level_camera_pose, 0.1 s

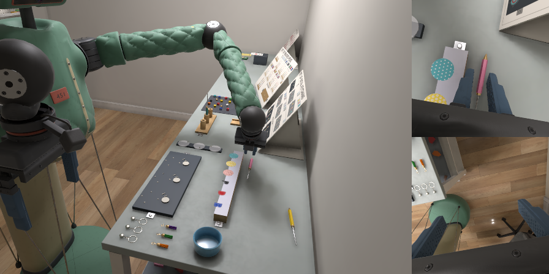R -244 336 384, 0 100 0, -23 0 -97, 110. L 198 599 982, 13 87 47, 97 0 -26, 21. Base. Camera 1526, 2 48 87, 100 -4 0
R439584346500600500477500403110 L549650496513587547597500474021 B500500500

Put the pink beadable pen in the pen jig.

L551653492513587548597499475021
